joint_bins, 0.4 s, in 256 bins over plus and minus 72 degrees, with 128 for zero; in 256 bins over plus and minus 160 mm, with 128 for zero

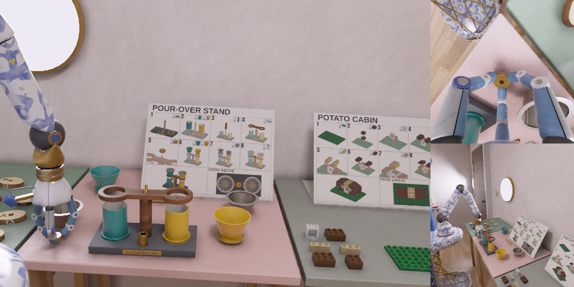R joints -17 34 -26 130 38 24 -54, 401 -35 26, 0 0 -100, 97 23 0, 24, tips 0 -21 146, 17 9 146, -17 10 146. Torso joints 541. Base. Camera -418 -407 537, 95 0 -30, 1 -100 5

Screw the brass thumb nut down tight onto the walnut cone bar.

123 109 120 126 100 144 114 16 128 128 128 128 128 128 128 128 128 128 128 128 128
